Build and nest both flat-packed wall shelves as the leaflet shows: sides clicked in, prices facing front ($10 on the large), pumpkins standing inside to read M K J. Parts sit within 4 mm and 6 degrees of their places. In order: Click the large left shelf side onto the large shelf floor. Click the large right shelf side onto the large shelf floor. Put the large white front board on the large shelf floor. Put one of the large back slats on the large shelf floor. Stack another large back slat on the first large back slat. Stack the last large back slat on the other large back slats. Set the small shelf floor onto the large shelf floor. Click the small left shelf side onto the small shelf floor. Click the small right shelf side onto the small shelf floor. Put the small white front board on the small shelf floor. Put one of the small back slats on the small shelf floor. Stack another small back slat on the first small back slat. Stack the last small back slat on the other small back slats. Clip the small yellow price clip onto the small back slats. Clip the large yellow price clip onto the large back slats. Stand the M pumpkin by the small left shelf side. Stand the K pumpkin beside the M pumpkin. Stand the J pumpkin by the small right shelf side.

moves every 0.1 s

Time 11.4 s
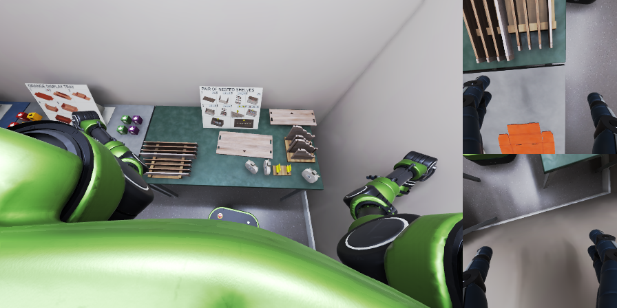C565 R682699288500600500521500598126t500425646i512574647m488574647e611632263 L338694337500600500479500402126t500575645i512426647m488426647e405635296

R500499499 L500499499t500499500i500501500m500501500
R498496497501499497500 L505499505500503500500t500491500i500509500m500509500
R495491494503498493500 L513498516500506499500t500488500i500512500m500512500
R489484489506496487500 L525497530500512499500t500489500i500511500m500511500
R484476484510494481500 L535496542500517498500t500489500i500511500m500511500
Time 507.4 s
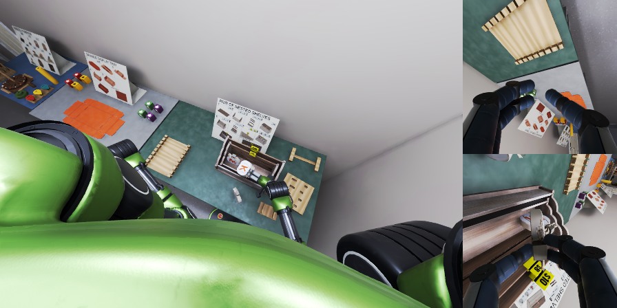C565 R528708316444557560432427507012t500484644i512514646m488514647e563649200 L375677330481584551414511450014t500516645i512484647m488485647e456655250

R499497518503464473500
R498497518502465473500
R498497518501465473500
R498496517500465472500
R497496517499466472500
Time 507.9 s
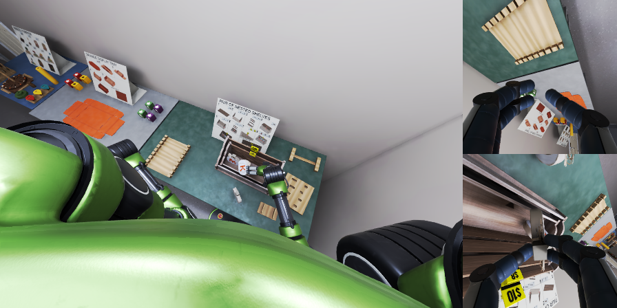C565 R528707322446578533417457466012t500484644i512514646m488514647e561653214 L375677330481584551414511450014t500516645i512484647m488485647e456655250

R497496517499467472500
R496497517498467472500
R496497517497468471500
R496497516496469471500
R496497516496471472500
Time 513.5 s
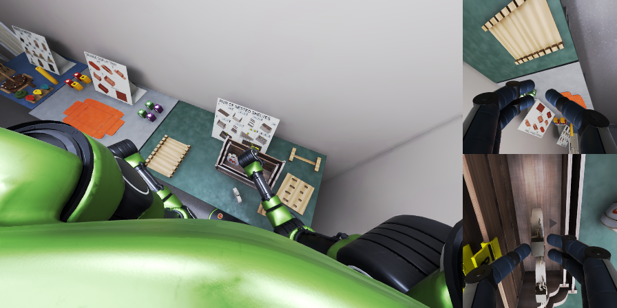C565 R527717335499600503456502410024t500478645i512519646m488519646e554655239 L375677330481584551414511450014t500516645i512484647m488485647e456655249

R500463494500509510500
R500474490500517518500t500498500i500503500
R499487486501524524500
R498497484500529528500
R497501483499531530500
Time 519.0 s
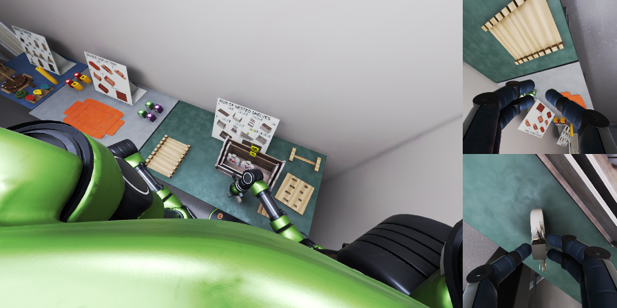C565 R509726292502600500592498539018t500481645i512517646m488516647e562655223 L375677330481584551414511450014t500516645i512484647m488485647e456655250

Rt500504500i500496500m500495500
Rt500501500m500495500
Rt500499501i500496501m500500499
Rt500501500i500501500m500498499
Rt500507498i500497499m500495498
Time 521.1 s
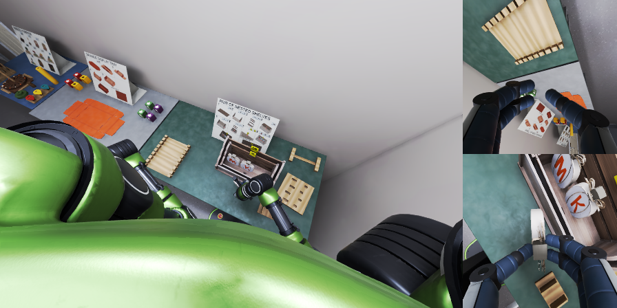C565 R515708296494591540571476566012t500485644i512515646m488514647e569652210 L375677330481584551414511450014t500516645i512484647m488485647e456655250

R516497507529469495500
R516498507529468494500
R516497508528467493500
R516498509527467491500
R516497509526466490500
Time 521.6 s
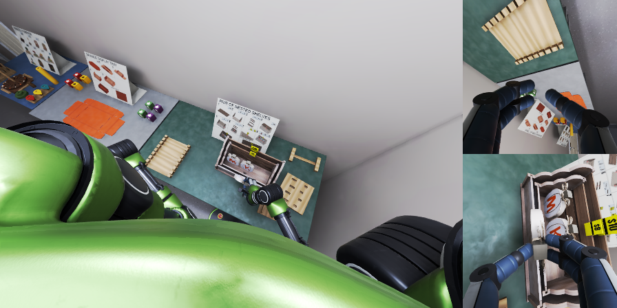C565 R521707301476572566535443574012t500485644i512515646m488514647e571647198 L375677330481584551414511450014t500516645i512484647m488485647e455655250

R517498509526465489500
R517497510525464487500
R517497510524463486500
R517497511523463484500
R517497511521463483500t500513495i500487495
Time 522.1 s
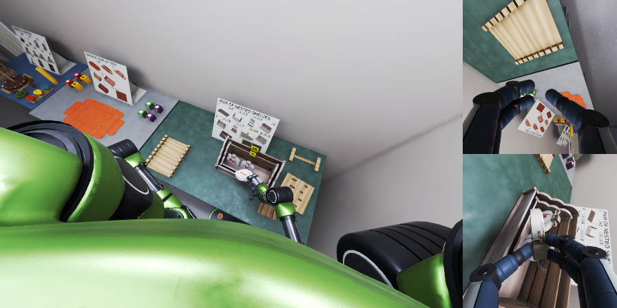C565 R527706305453555569487418556012t500485644i512515646m488514647e563646192 L375677330481584551414511450014t500516645i512484647m488485647e456655250

R517497512520462481500
R517497512519462480500
R517496512517462479500
R517496512516463478500
R517495512514463477500
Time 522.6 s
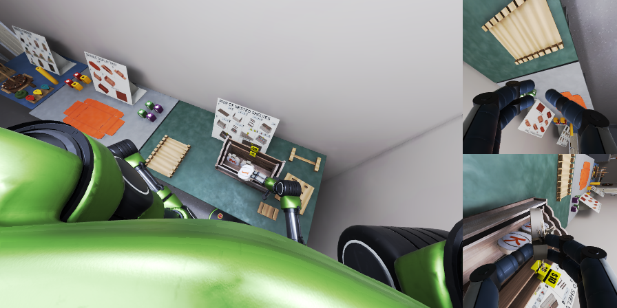C565 R533704310435555552444419516012t500485644i512514646m488514647e555648197 L375677330481584551414511450014t500516645i512484647m488485647e456655250

R516495512513463476500
R516495513511463475500
R515495513510464474500
R515495512508465474500
R514494512507466473500
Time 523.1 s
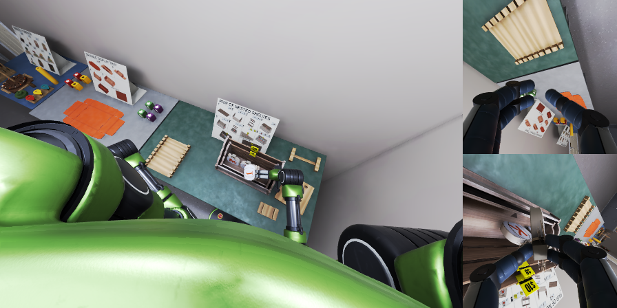C565 R539703315437572528423444471012t500485644i512514646m488514647e555652207 L375677330481584551414511450014t500516645i512484647m488485647e456655250

R513494512506466473500
R513494511504467472500
R512495511503468472500
R512495511501469472500
R511495511500470472500
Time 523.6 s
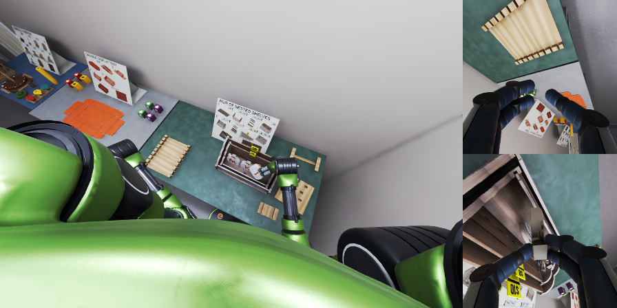C565 R545702319461592507429475434012t500485644i512514646m488514647e557654216 L375677330481584551414511450014t500516645i512484647m488485647e456655250

R511495510499471472500
R510496510499473472500
R509500509498475474500
R507510506498481480500
R505518503499488488500
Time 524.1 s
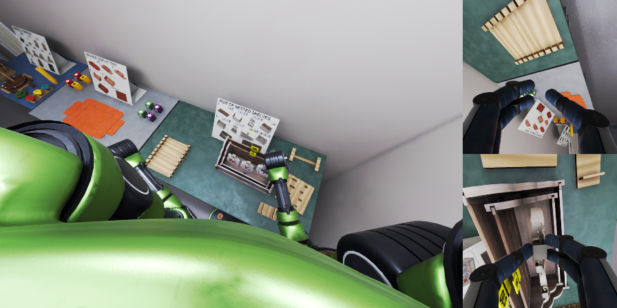C565 R549703323495600497451495413012t500485644i512514646m488513647e558655224 L375677330481584551414511450014t500516645i512484647m488485647e456655250

R503518501500494494500
hold
R500504499
R500500498500500500500
hold
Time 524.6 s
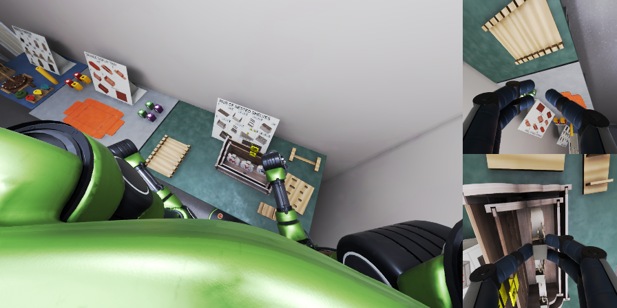C565 R550707323498600497454496411012t500484644i512514646m488513647e558655224 L375677330481584551414511450014t500516645i512484647m488485647e456655250

hold
R500508501499498501500
R500517503498497502500
R500525504497497502500
R501527504497497502500
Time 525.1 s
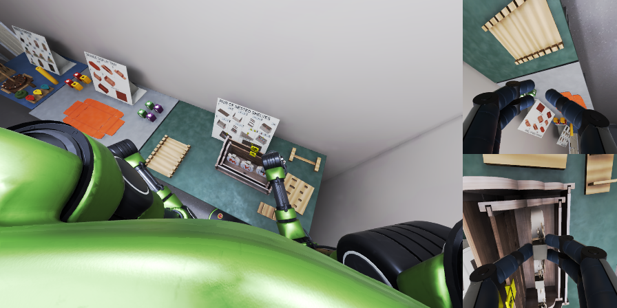C565 R550712324497600494456493410012t500484644i512514646m488513647e558655226 L375677330481584551414511450014t500516645i512484647m488485647e456655250

R501527503
R501524502
R501517500
hold
hold
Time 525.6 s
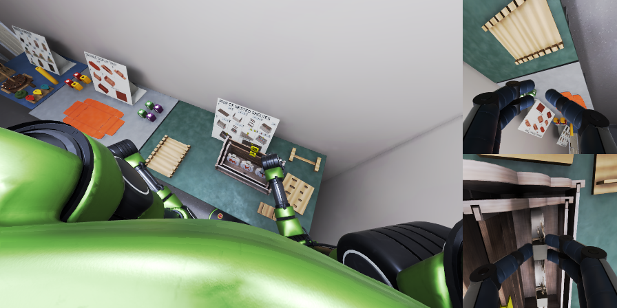C565 R550720325496600493457492410012t500484644i512514646m488513647e558655228 L375677330481584551414511450014t500516645i512484647m488485647e456655249

hold
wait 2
R500503499501500501500
R500505499t500513496i500486494m500486494
R500505499501500501500
R500503499
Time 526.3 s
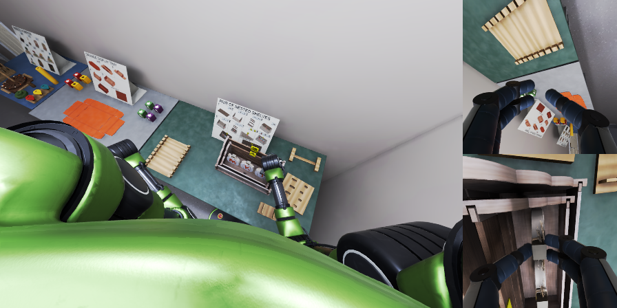C565 R550721325495600494458492410012t500484645i512514646m488513646e558655227 L375677330481584551414511450014t500516645i512484647m488485647e456655250

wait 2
Rt500511496i500491496m500490496
Rt500504499i500497499m500497499
Rt500499500i500501500m500501500
Rt500498500i500502500m500502500
Rt500497500i500503500m500503500
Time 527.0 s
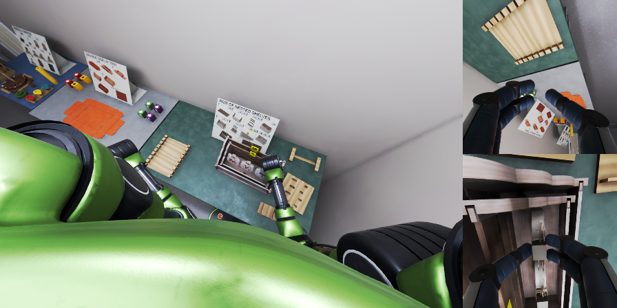C565 R550721325495600494458492410016t500482645i512516646m488515647e558655227 L375677330481584551414511450014t500516645i512484647m488485647e456655250

Rt500496500i500504500m500504500
Ri500503500
Rt500498500m500504500
Ri500502500
hold
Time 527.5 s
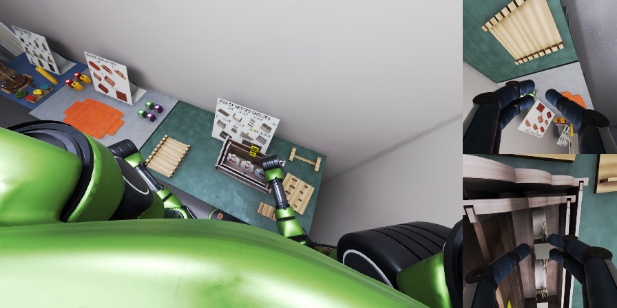C565 R550722325495600494458492410024t500478645i512520646m488520647e558655227 L375677330481584551414511450014t500516645i512484647m488485647e456655250

hold
hold
R500499498502501499500
R500499497503502498500
R499499495504503497500
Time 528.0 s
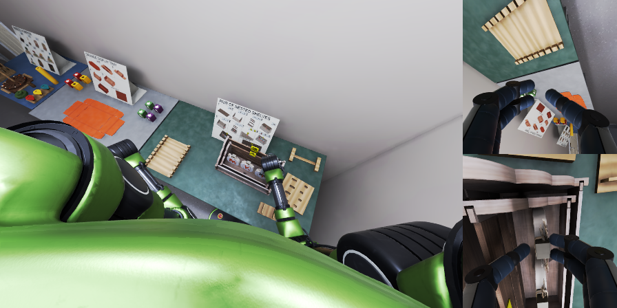C565 R550722325496600495457494410025t500478645i512521646m488521647e558655227 L375677330481584551414511450014t500516645i512484647m488485647e456655249

R499498496504503497500
hold
R500499498i500500501
hold
Rt500504500i500497500m500496500
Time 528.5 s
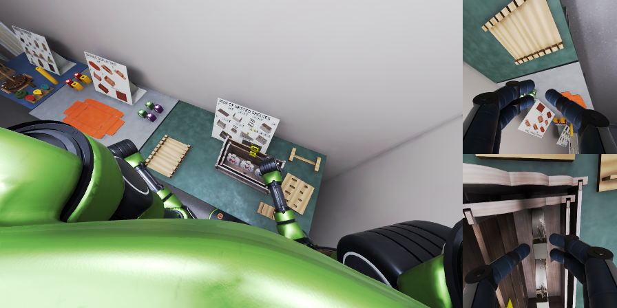C565 R549721324498600499454498411026t500478645i512521647m488521647e558655225 L375677330481584551414511450014t500516645i512484647m488485647e456655250

Rt500505500i500495500m500495500
Rt500505500i500495500m500495500
Rt500505500i500495500m500495500
Rt500505500i500495500m500495500
Rt500501499i500499499m500499499
Rt500507497i500495498m500495498
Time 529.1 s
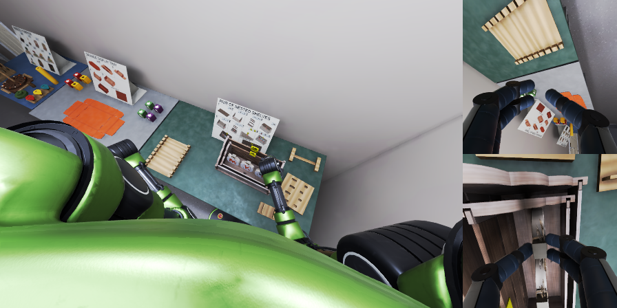C565 R549721324498600499454498411015t500483646i512516647m488516647e558655225 L375677330481584551414511450014t500516645i512484647m488485647e456655250

Rt500513494i500490496m500490496
Rt500516493i500487495m500487495
hold
Rm500487495
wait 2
R500498498
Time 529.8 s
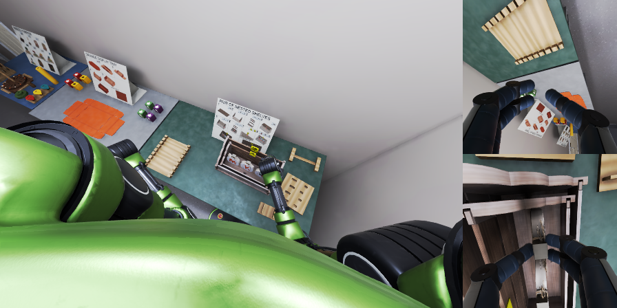C565 R549721324498600499454498411013t500485645i512515646m488515647e558655225 L375677330481584551414511450014t500516645i512484647m488485647e456655250

R500497499
R501496499
R501496501
R501496502
hold
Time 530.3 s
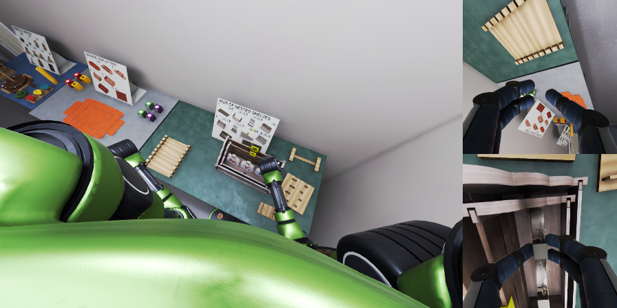C565 R550720324498600499454498411013t500485645i512515646m488515647e558655225 L375677330481584551414511450014t500516645i512484647m488485647e456655250

hold
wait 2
R500499500499500500500
R500500501498500501500
R500500501497500501500
R500501501
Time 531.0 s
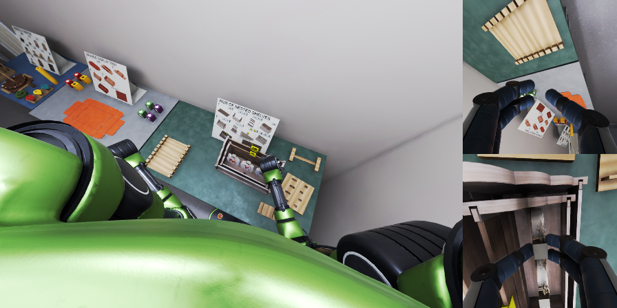C565 R550720325498600497454496411013t500485645i512515646m488515647e558655227 L375677330481584551414511450014t500516645i512484647m488485647e456655250

R500501500498500501500
R501502500
R501502499
R501502499
hold
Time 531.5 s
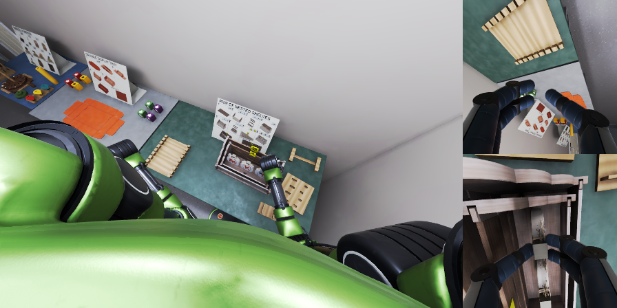C565 R550721325497600495454494411013t500485645i512515646m488515647e558655228 L375677330481584551414511450014t500516645i512484647m488485647e456655250

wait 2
Rt500510496i500490496m500490496
Rt500503499i500497499m500496499
Rt500499500i500501500m500501500
Rt500498500i500502500m500502500
R500500498t500497500i500503500m500504500
Rt500497500i500504500m500504500
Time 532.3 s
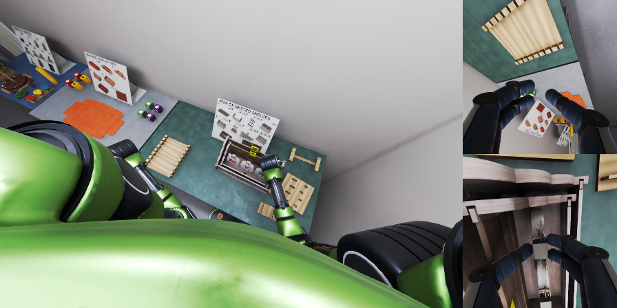C565 R550721325497600495454494411018t500482645i512517647m488517647e558655228 L375677330481584551414511450014t500516645i512484647m488485647e456655250

hold
Rt500498500m500502500
Rt500498500
hold
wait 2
R500487499t500499501
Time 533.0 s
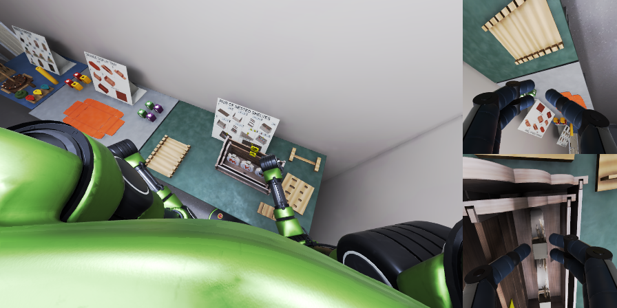C565 R550721325497600495454494411025t500479645i512521647m488521647e558655228 L375677330481584551414511450014t500516645i512484647m488485647e456655250

R500474498
R497458493
R494449486
R488444474
R484445463
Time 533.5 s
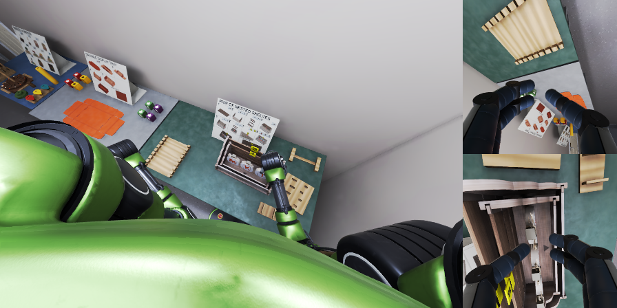C565 R547704320497600495454495411026t500478646i512521647m488521647e559655224 L375677330481584551414511450014t500516645i512484647m488485647e456655249

R480447455
R480450453
R482455458
R485464465
R490477477
